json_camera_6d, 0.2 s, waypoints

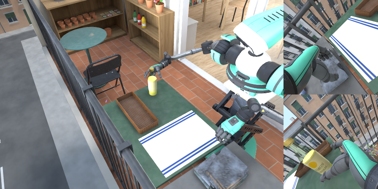R 88 -140 1608, -13 83 -54, -98 -5 17, 96, tips 15 -12 123, 23 106 124, 6 106 125, -10 40 66, -21 39 60. L 434 211 1079, 8 72 69, 93 -30 21, 60, tips 15 -9 124, 21 -84 126, 4 -85 125, -12 -85 122, -27 -83 111. Base. Camera 1093, -8 -73 -68
{"right": {"position": [0.088, -0.140, 1.608], "rotation": [-0.114, -0.549, -0.828, -0.984, -0.049, 0.169], "gripper": 0.096, "thumb": [0.015, -0.012, 0.123], "index": [0.023, 0.106, 0.124], "middle": [0.006, 0.106, 0.125], "ring": [-0.010, 0.040, 0.066], "little": [-0.021, 0.039, 0.060]}, "left": {"position": [0.434, 0.211, 1.079], "rotation": [-0.355, -0.621, 0.698, 0.931, -0.301, 0.206], "gripper": 0.060, "thumb": [0.015, -0.009, 0.124], "index": [0.021, -0.084, 0.126], "middle": [0.004, -0.085, 0.125], "ring": [-0.012, -0.085, 0.122], "little": [-0.027, -0.083, 0.111]}, "base": [0.000, 0.000, 0.000]}

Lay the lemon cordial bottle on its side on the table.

{"right": {"position": [0.089, -0.140, 1.608], "rotation": [-0.114, -0.550, -0.827, -0.984, -0.049, 0.169], "gripper": 0.096, "thumb": [0.015, -0.012, 0.123], "index": [0.023, 0.101, 0.125], "middle": [0.006, 0.104, 0.125], "ring": [-0.010, 0.040, 0.066], "little": [-0.020, 0.039, 0.060]}, "left": {"position": [0.434, 0.211, 1.079], "rotation": [-0.356, -0.621, 0.698, 0.931, -0.302, 0.206], "gripper": 0.061, "thumb": [0.015, -0.009, 0.124], "index": [0.021, -0.084, 0.126], "middle": [0.004, -0.085, 0.125], "ring": [-0.012, -0.085, 0.122], "little": [-0.027, -0.087, 0.109]}, "base": [0.000, 0.000, 0.000]}
